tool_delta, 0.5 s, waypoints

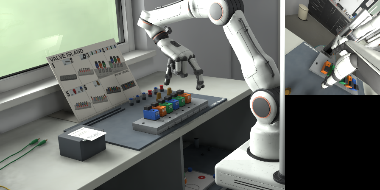R 127 536 1885, 0 100 -4, 79 -3 -61, 136, tips 21 -16 175, 33 148 177, 9 146 179, -14 57 94, -30 56 84. Base. Camera 656, -2 29 96, 100 8 0

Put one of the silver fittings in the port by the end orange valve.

R499477500500500473477t500516502i501484501m500485500r500500499l500500500 B500500500
